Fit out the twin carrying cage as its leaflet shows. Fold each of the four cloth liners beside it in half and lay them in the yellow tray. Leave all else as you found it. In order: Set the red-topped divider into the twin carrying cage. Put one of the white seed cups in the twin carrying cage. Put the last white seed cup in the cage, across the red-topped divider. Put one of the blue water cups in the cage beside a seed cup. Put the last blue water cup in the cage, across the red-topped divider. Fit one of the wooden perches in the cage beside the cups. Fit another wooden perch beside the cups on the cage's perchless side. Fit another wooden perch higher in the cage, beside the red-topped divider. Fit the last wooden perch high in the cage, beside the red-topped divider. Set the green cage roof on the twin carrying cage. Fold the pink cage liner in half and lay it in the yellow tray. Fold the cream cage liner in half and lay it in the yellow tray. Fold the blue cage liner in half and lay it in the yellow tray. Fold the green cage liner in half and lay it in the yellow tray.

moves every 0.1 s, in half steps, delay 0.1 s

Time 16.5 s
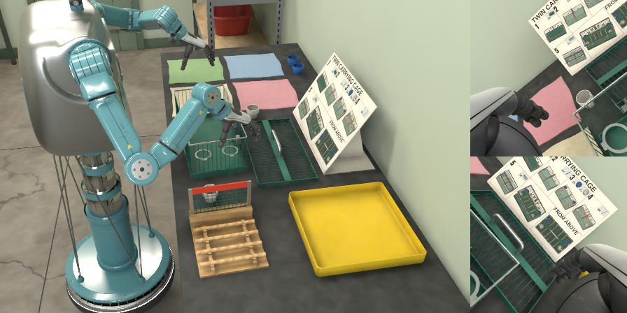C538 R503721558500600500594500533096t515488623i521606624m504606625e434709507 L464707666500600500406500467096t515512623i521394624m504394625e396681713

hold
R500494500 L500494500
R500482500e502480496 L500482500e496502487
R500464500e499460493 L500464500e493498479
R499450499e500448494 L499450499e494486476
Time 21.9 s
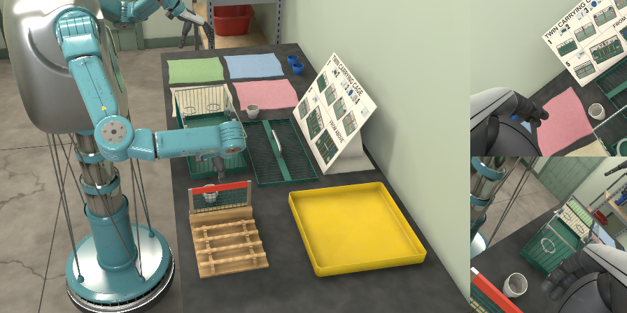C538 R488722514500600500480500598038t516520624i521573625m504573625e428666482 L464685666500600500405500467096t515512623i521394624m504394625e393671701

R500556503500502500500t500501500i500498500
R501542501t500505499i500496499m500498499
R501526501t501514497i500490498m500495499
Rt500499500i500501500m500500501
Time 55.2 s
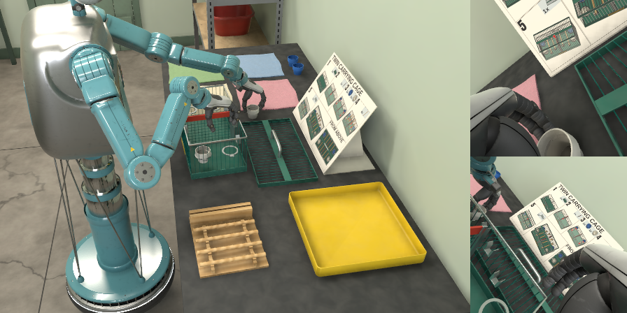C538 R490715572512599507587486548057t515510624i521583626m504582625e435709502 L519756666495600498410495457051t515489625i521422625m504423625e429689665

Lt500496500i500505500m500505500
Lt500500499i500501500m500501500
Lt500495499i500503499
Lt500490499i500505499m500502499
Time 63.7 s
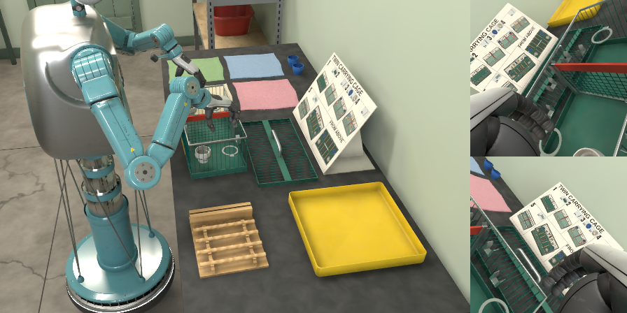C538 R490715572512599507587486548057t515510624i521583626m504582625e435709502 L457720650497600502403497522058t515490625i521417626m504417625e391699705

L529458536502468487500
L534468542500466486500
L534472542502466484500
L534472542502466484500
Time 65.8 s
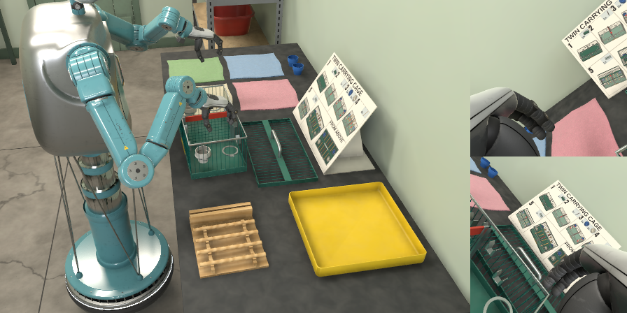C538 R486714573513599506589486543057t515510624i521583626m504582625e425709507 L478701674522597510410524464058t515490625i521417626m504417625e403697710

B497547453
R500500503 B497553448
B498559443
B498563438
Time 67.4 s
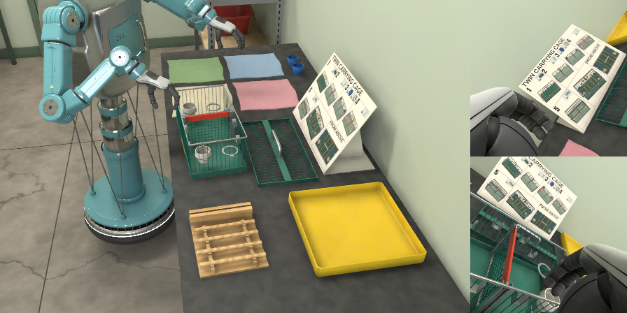C538 R438714605514599496596486474057t515510624i521583626m504582625e349709595 L499701687523597493408524532058t515490625i521417626m504417625e466697762

B498527473
B498520481
B499511489
hold
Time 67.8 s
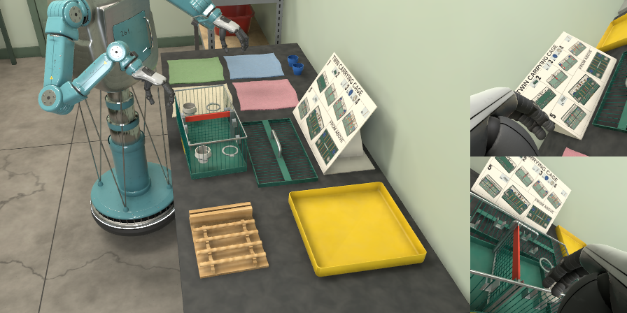C538 R435714610513599495593486467057t515510624i521583626m504582625e346709605 L501701687523597491411524538058t515490625i521417626m504417625e473697765

hold
hold
hold
hold
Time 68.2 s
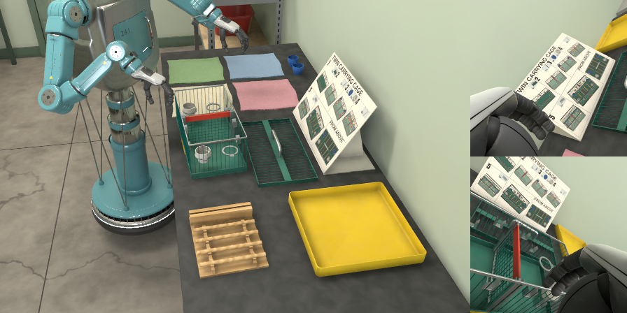C538 R434714610513599495593486467057t515510624i521583626m504582625e346709605 L501701687523597491411524539058t515490625i521417626m504417625e473697765

hold
hold
L505504509500498500500t500504500i500495500m500495500
L514506520500496500500t500509500i500491500m500491500
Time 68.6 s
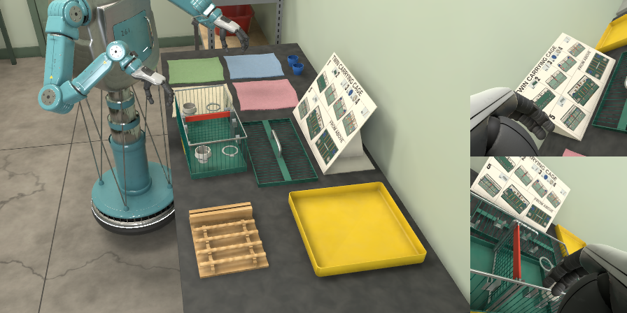C538 R435714610513599495593486467057t515510624i521583626m504582625e346709605 L501701687523597491411524539058t515490625i521417626m504417625e473697765

L524512537500494500500
L534518550500490500500m500495500
L544526566500486500500
L552528578499484501500
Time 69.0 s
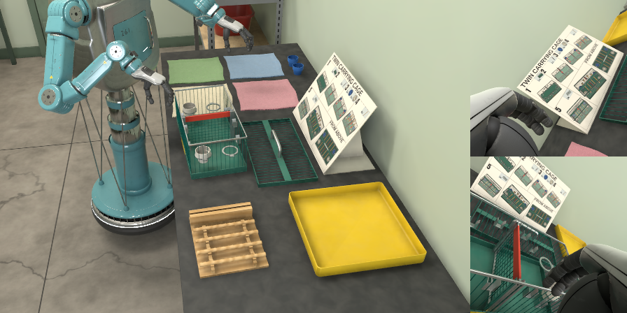C538 R435714610513599495593486467057t515510624i521583626m504582625e346709605 L507704696523597492409524533075t515498625i521409626m504408626e471697775

L556530582500484503500
L556530582501484501500e483480572
L556530582500484500500
L554528583500484500500
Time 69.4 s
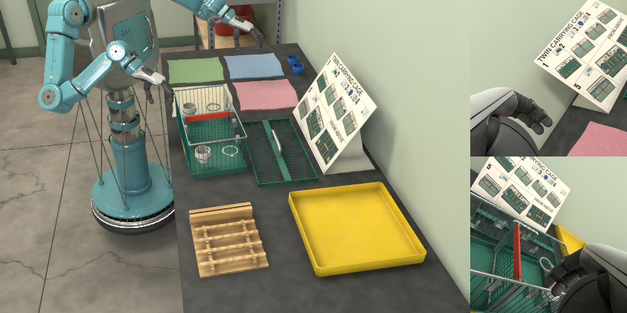C538 R435714610513599495593486467057t515510624i521583626m504582625e346709605 L517709711522597494406523524076t515499625i521408626m504408626e467695786

L554530583500484500500
L556530582500484500500
L556530582500484500500
L556528582500484500500
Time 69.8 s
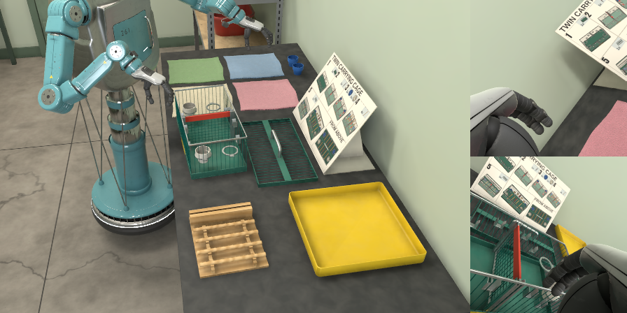C538 R435714610513599495593486467057t515510624i521583626m504582625e346709605 L530716731522597497403523511076t515499625i521408626m504408626e462689800

L556530582501484501500
L556530582501484501500e494480525
L554530583500484500500
L553530582500484500500
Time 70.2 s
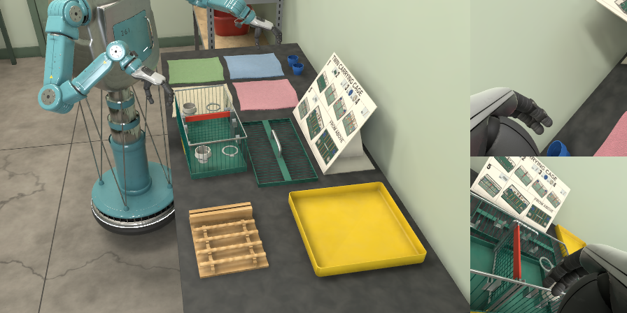C538 R435715610513599495593486467057t515510624i521583626m504582625e346709605 L542723748522598500402522500076t515499625i521408626m504408626e460685806

L554528581500484500500
L556528582500484500500
L556530582500484500500
L553530579500484500500
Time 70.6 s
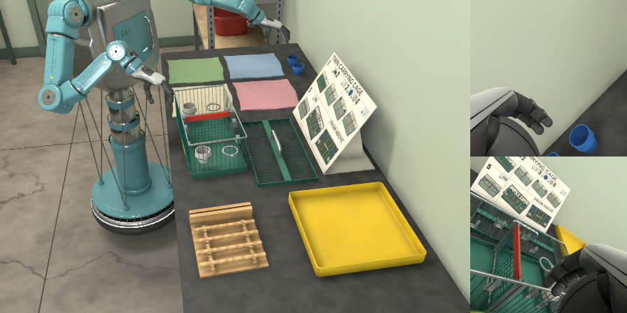C538 R435714610513599495593486467057t515510624i521583626m504582625e346709605 L553729766521598502403521489076t515499625i521408626m504408626e460685806

L548526571500486500500
L541522560501488501500
L530514543503492500500
L518510527501494499500
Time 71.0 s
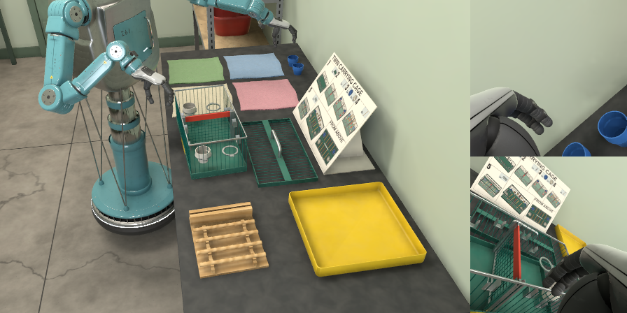C538 R435714610513599495593486467057t515510624i521583626m504582625e346709605 L563734780520598504404520480076t515499625i521408626m504408626e463686803

L507506513
hold
hold
hold
L504508499t500499500
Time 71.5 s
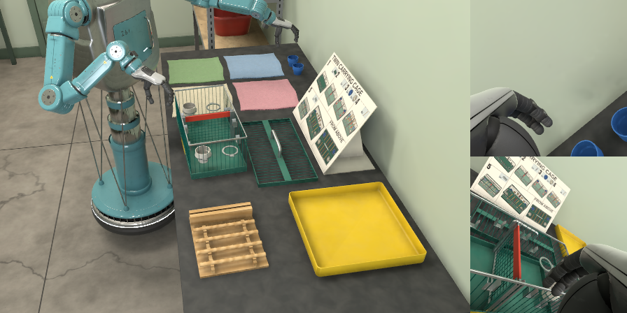C538 R435714610513599495593486467057t515510624i521583626m504582625e346709605 L564735783520598505405521478076t515499625i521408626m504408626e463687802

L511516500t500495500i500502500m500502500
L521530502t500499500i500499500m500500499
L528544504t500495500i500503500m500502500
L530552502t500501500i500501500m500501500
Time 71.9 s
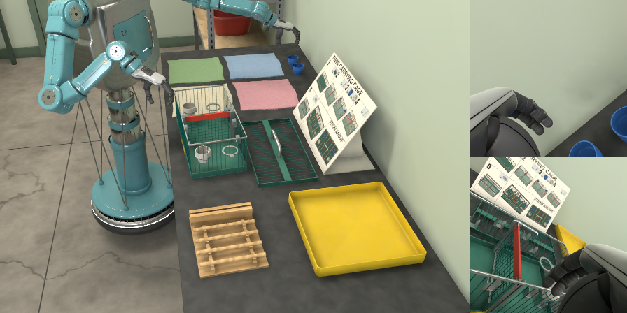C538 R435714610513599495593486467057t515510624i521583626m504582625e346709605 L567739783520598505405521478073t515496625i521409626m504409625e466689797

L527556502
L521556502t500502500
L513556502
L507544502
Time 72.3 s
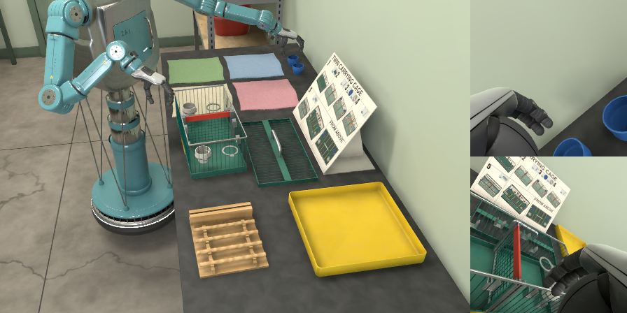C538 R435714610513599495593486467057t515510624i521583626m504582625e346709605 L572751783520598505405521478072t515496625i521410626m504410625e470692786

L503528500
hold
L500504500
hold
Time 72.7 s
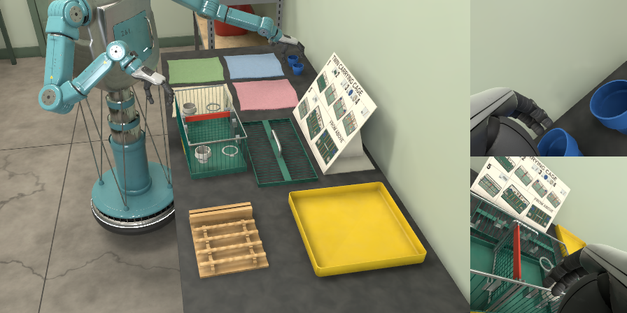C538 R435714610513599495593486467057t515510624i521583626m504582625e346709605 L573756783520598505405521478072t515497625i521410626m504410625e471693783

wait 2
Lt500496500i500503500m500505500
hold
Lt500496500i500503500m500505500
Lt500496500i500504500m500505500
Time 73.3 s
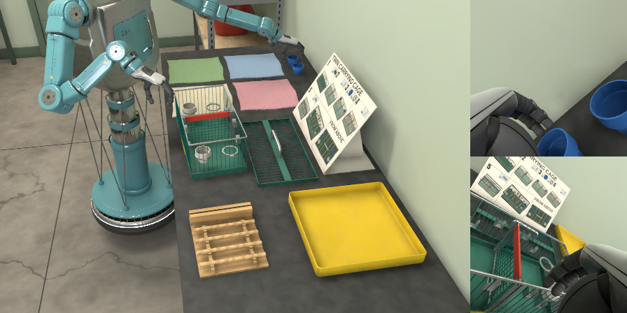C538 R435714610513599495593486467057t515510624i521583626m504582625e346709605 L573756783520598505405521478065t515494625i521413626m504414625e471693783

Lt500496500m500505500
Lt500496500i500504500m500505500
Lt500496500i500504500m500505500
Lt500496500i500504500m500505500
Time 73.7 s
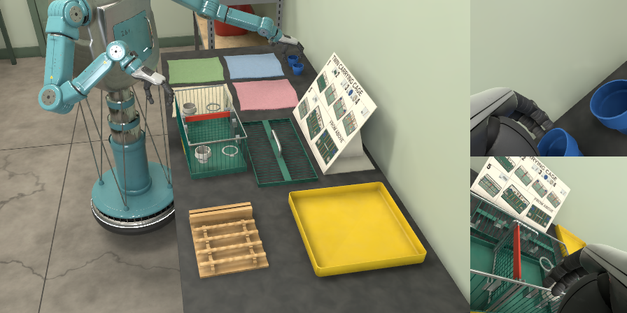C538 R435714610513599495593486467057t515510624i521583626m504582625e346709605 L573756784520598505405521478056t515489625i521417626m504420625e471693783

Lt500496500i500504500m500505500
Lt500496500i500505500m500505500
Lt500501500i500505500m500501500
Li500506500
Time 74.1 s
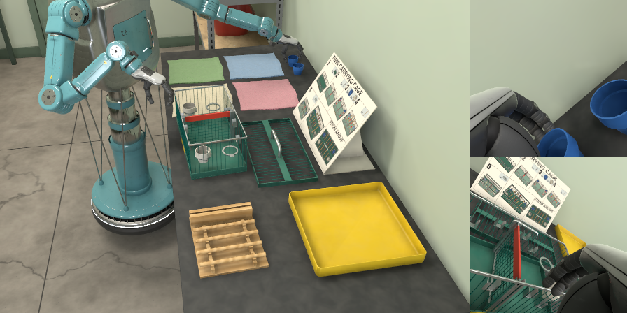C538 R435714610513599495593486467057t515510624i521583626m504582625e346709605 L573756784520598505405521478049t515486625i521422626m504424626e471693783

Lt500497500i500502500m500502500
Lt501491499i500503499m500503499
Lt501486499i500505499m500504499
Lt501486498i500506499m500504499
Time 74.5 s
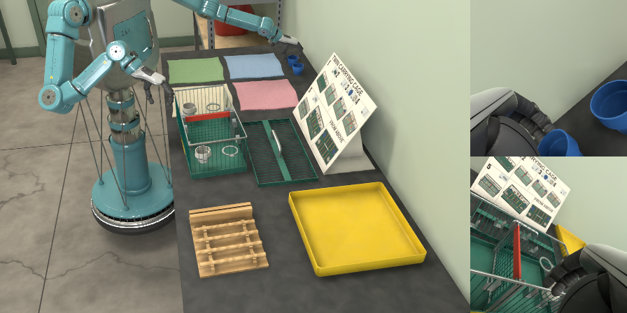C538 R435714610513599495593486467057t515510624i521583626m504582625e346709605 L573756784520598505405521478047t515486625i521424626m504425625e471693783

Li500508499m500505499
Lm500506499
hold
hold
L500490500
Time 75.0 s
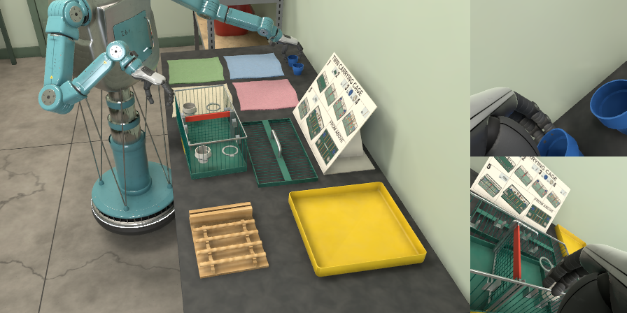C538 R435714610513599495593486467057t515510624i521583626m504582625e346709605 L573756784520598505405521478046t516485624i521424625m504426625e471693783

L499476499
L496452498
L492432497e489480546
L486414491e487472553
